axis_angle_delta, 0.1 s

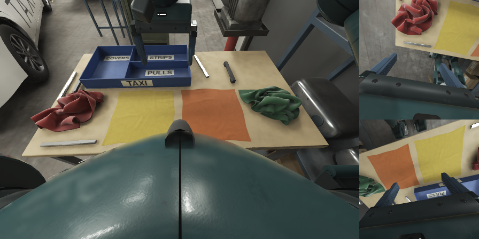R 415 35 305, 0 0 -100, 0 100 0, 110. L 334 454 355, 0 0 -100, 0 -100 0, 110. Base. Head 0 58. Camera 99 2 511, 53 0 -85, 0 -100 0

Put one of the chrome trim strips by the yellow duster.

right position: 0.0 -0.1 0.0; rotation: 0.96 -0.27 0.00 0.1
left position: 0.0 -0.1 0.1; rotation: 1.00 0.06 -0.01 0.1
base: 0.9 1.6 1.3
